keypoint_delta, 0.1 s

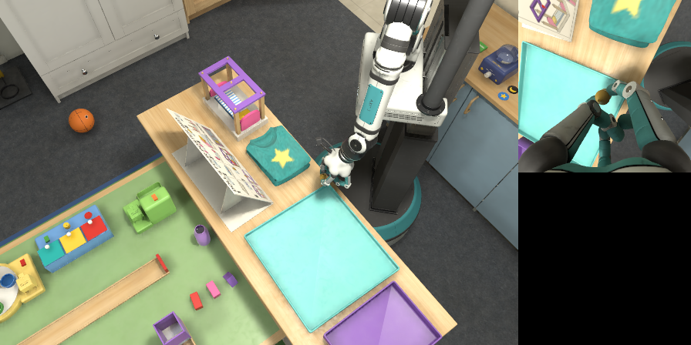R 188 1381 744, -37 93 0, 93 37 -3, 39, tips 0 28 100, 17 -5 147, 16 22 108, -16 22 108, -16 -4 147. Base. Camera 1518, -3 87 48, 100 3 0

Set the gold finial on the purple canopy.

R467487535504500513495498505t500500500i491501496m500500500r500499501l510501495
